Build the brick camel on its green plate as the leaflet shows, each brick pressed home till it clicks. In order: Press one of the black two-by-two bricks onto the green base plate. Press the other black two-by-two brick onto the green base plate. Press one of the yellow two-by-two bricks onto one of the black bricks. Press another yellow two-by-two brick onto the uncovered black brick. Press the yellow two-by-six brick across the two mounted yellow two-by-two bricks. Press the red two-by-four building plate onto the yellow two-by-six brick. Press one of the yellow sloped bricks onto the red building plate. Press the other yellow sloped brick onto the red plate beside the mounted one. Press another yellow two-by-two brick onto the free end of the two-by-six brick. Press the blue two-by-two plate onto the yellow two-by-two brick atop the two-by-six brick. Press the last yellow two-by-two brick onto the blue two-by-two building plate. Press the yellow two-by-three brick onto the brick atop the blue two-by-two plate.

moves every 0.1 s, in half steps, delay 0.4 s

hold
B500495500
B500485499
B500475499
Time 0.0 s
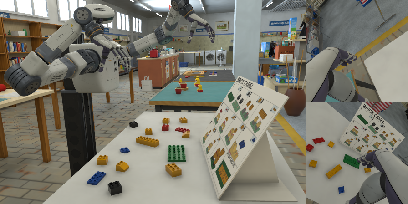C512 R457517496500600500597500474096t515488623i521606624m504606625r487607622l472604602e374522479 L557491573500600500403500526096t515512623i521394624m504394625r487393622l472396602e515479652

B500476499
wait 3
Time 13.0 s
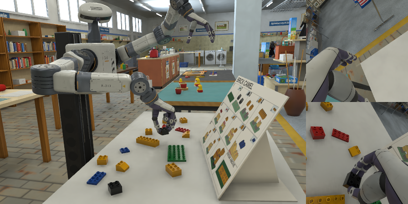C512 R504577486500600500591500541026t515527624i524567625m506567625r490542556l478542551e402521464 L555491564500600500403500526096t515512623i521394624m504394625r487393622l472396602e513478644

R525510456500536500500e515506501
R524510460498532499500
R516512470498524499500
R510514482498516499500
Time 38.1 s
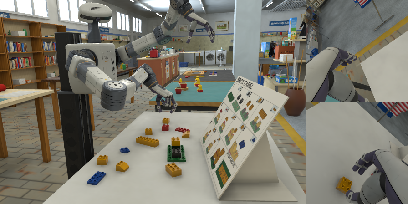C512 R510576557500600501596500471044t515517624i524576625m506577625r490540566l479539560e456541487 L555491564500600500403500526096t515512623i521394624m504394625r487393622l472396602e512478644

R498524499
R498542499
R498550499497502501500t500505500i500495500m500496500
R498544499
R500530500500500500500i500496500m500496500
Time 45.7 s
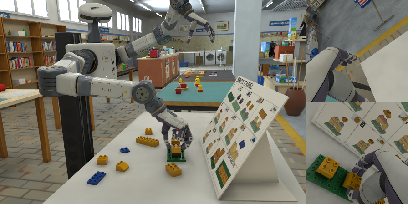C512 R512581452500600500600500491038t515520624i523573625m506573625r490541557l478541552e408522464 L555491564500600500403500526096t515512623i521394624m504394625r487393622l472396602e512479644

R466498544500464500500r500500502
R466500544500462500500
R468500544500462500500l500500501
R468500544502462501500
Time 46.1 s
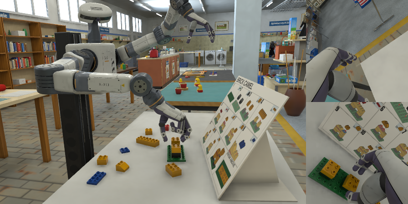C512 R510574455500600500600500500045t515517624i523576625m506576625r490540564l478540557e405520464 L555491564500600500403500526096t515512623i521394624m504394625r487393622l472396602e512478644

R468500546502462501500
R466502544502462501500l501499501
R466504544500464500500
R468504544500462500500
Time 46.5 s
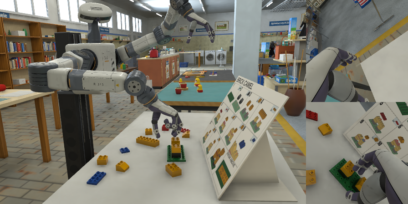C512 R503574464500600499597500526045t515517624i523576625m506576625r490540566l478540559e400518464 L555491564500600500403500526096t515512623i521394624m504394625r487393622l472396602e512479644

R468506546502462501500
R468508544502462501500
R469508542501466503500
R470506539499468502500
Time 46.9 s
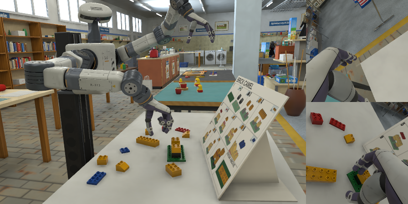C512 R497574474500600499586500551045t515517624i523576625m506576625r490540566l479539560e397517464 L555491564500600500403500526096t515512623i521394624m504394625r487393622l472396602e512479644

R478504528500476500500
R485502518500484500500
R495502509502492501500
R499500504
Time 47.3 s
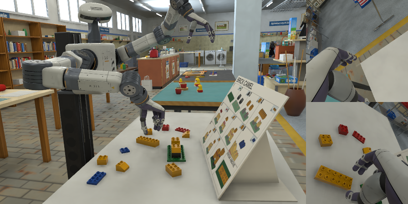C512 R490576483500600500570500572045t515517624i524576625m506576625r490540566l479539560e395516464 L555491564500600500403500526096t515512623i521394624m504394625r487393622l472396602e512479644

hold
R500500500
R500502500
R500510500
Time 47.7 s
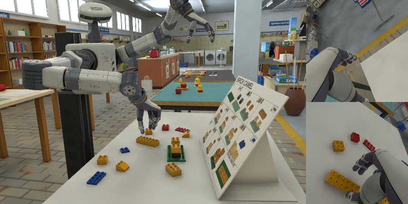C512 R487576487500600500560500580045t515517624i524576625m506576625r490540566l479539560e395516464 L555491564500600500403500526096t515512623i521394624m504394625r487393622l472396602e512479644

R498522499
R498538499498500499500
R500548500t500505500i500495500m500496501
R499546502
R500532500t500505500i500495500m500495500
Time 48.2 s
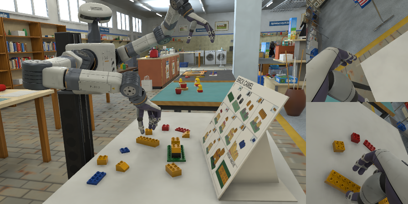C512 R487577487500600500560500580045t515517624i523576625m506576625r490540566l479539560e395516464 L555491564500600500403500526096t515512623i521394624m504394625r487393622l472396602e512479644

R498518499t500504500i500495500m500494500
Rt500504500i500495500m500494500
R500502500t500504500i500495500m500495500
Rt500499500i500495500m500499500
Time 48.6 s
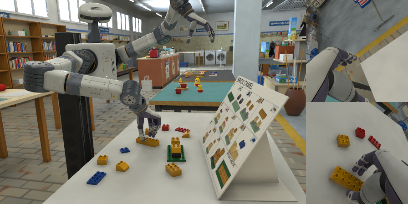C512 R487585487500600500560500580038t515520624i524573625m506573626r490540566l479539560e396518464 L555491564500600500403500526096t515512623i521394624m504394625r487393622l472396602e512479644

Rt501513497i499494498m500494497r500500499l500501499
R501500498t502527491i498489496m500488495r500500497l500500497
R501494498t504538485i498484494m499483493
R503484499500502500500t504536486r500500497l501500497
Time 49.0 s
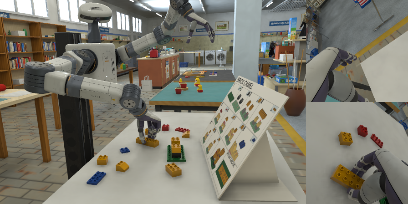C512 R487587487500600500560500580029t515523625i524567626m506567626r490540566l479539560e396519464 L555491564500600500403500526096t515512623i521394624m504394625r487393622l472396602e512479644

R506470494500508500500i498482494m499482493r500500497
R513462485500516500500l501501498
R523458476500526500500r499500497l500500498
R529458470500532500500
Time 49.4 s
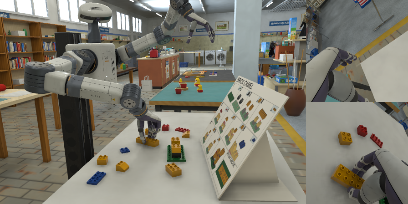C512 R487587487500600500560500580026t515526624i523566625m506566625r491540563l479539557e396519464 L555491564500600500403500526096t515512623i521394624m504394625r487393622l472396602e512479644

R534458467500536500500r500500497l500500498
R535460465500538500500
R535468465500540500500
R535476465500538500500t503535486m500483492r500501498l500501499
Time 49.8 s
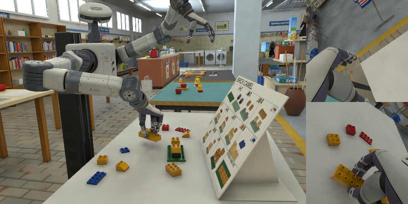C512 R490579484500600500570500571026t515526624i523566625m505566625r490540560l479539554e395517464 L555491564500600500403500526096t515512623i521394624m504394625r487393622l472396602e512479644

R535486465500538500500
R535492465500538500500e516496497
R535498465500538500500r499502499l500501499e515498499
R535496465499538497500
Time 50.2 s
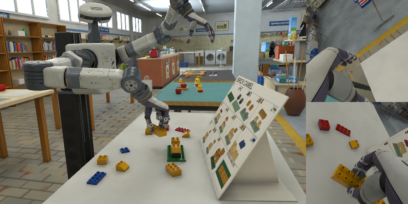C512 R497572476500600500587501550026t515526624i523566625m506566625r491540558l479540553e396517464 L555491564500600500403500526096t515512623i521394624m504394625r487393622l472396602e512479644

R532498467498538499500
R533496465498538499500
R532500468500534500500
R528502473500530500500
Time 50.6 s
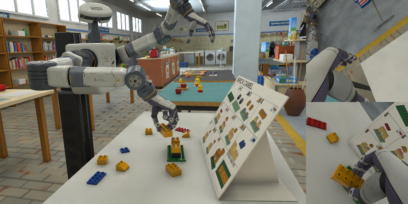C512 R504570469500600500597500525026t515525624i523566625m506566625r490542556l478541551e400517464 L555491564500600500403500526096t515512623i521394624m504394625r487393622l472396602e512478644

R519506481500522500500
R510510489498514499500
R504516495
R501516498
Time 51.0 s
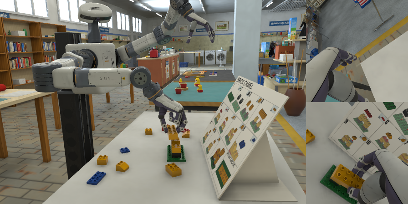C512 R511570462500600500600500500026t515525624i523566625m506566625r490543556l478541551e404519464 L555491564500600500403500526096t515512623i521394624m504394625r487393622l472396602e512479644

R500512500
R500508500
hold
hold
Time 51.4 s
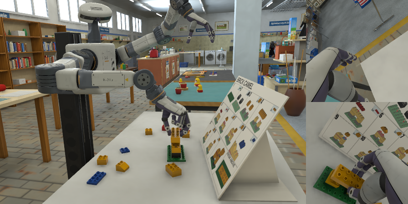C512 R513572460500600500600500491026t515525624i523566625m506566625r490543556l478541551e407520464 L555491564500600500403500526096t515512623i521394624m504394625r487393622l472396602e512479644

hold
R501504498500498500500
R501508498500496500500
R501510498
R500508500
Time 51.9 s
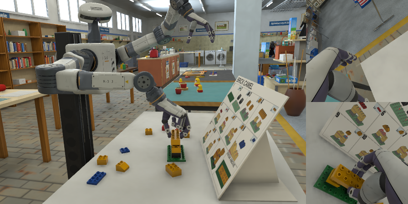C512 R513574460500600499600500491026t515525624i523566625m506566625r490543556l478541551e407520464 L555491564500600500403500526096t515512623i521394624m504394625r487393622l472396602e512479644

R501504503502498501500
R503502505500496500500
R501500503500500500500
R497500501500504500500
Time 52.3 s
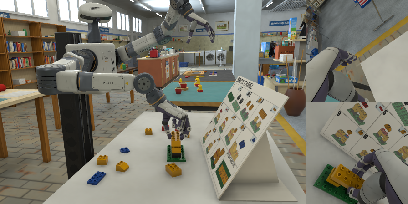C512 R513575460500600499600500493026t515525624i523566625m506566625r490543556l478541551e407521464 L555491564500600500403500526096t515512623i521394624m504394625r487393622l472396602e512479644

R496500499500502500500
R499502497500496500500
R501504498
R502506501500500500500
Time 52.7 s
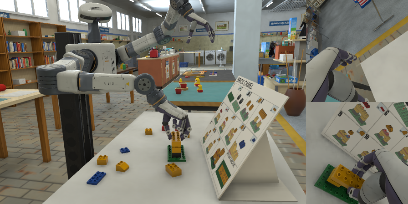C512 R513575460500600500600500493026t515525624i523566625m506566625r490543556l478541551e407521464 L555491564500600500403500526096t515512623i521394624m504394625r487393622l472396602e512479644

R500510500
R500512500
hold
hold
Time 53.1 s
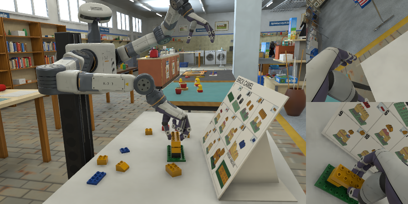C512 R513576460500600500600500494026t515525624i523566625m506566625r490543556l478541551e407521464 L555491564500600500403500526096t515512623i521394624m504394625r487393622l472396602e512479644

R500514500
R500518500
R500524500
R500528500
R500532500
R500536500
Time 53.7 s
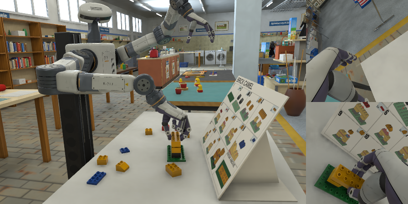C512 R513576460500600499600500494025t515525624i523566625m506565625r490543556l478541551e407521464 L555491564500600500403500526096t515512623i521394624m504394625r487393622l472396602e513479644

R500536500
R500538500
hold
hold
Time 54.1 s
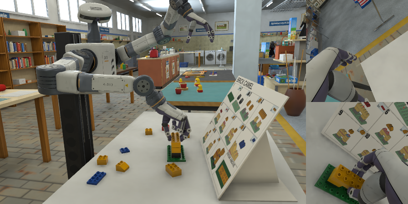C512 R513577460501600499600499493025t515525624i523565625m506565624r490543556l478541551e407521464 L554490565500600500403500526096t515512623i521394624m504394625r487393622l472396602e513479644

hold
R498532499
R498528499
R500520500
R500510500t503528491i499488497m499488496
R500506500t501510498i500496499m500496499
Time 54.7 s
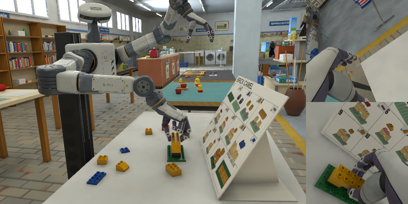C512 R513577460501600499600499493025t515524624i523565624m506565624r490543556l478541551e407521464 L554490565500600500403500526096t515512623i521394624m504394625r487393622l472396602e513479644

R500502500t500499500i500501500m500501500
Rt500497500i500503500m500503500
R500500500t500495500i500505500m500504500
R500494500t500492500i500510500m500510500r500500503l500499501
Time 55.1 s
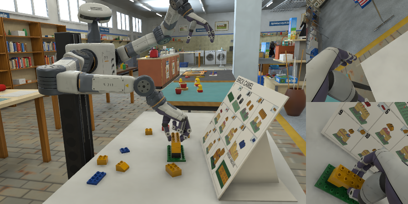C512 R513577460500600499600500493026t515525624i523565625m506565624r490543556l478541551e407521464 L555491565500600500403500526096t515512623i521394624m504394625r487393622l472396602e513479644

R500486500t500495500i500508500m500508500r500499504l501498505
R500474500t500498500i500504500r500498507l500499504
R500466500t500501500r500499504l500499503
R500466500r500501503l500500502
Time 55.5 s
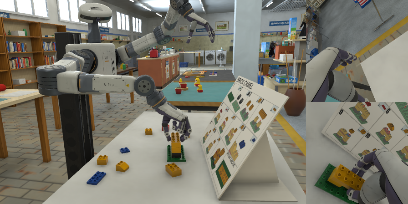C512 R513577460500600500600500494033t515521624i524569625m506568625r490543556l478541551e407521464 L555491564500600500403500526096t515512623i521394624m504394625r487393622l472396602e512479644

R500474500r500500502
R500486500r500500502l501500502
hold
Rr500500502l500500502
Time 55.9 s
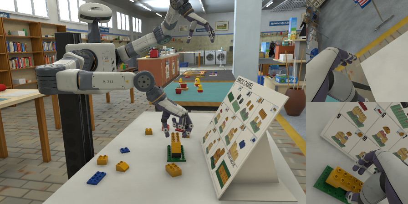C512 R513572460500600500600500494045t515516624i524576625m506576625r490541562l478540556e407520464 L555491564500600500403500526096t515512623i521394624m504394625r487393622l472396602e512478644

Rr500499501l500500502
Ri500501500m500500501
Rt500497501i499505502m500496499
Rt500488501i497514502m499480488
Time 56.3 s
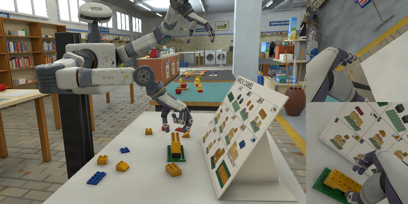C512 R513569460500600500600500494044t515517624i524576625m506576625r490541565l478539559e407520464 L555491564500600500403500526096t515512623i521394624m504394625r487393622l472396602e512478644

Rt500479500i495521500m499473471
Rt500476498i494522497m500475458
Rt501482498i495515497m501488465
Rm501496484
Rm500499494
Ri499500500m500500497
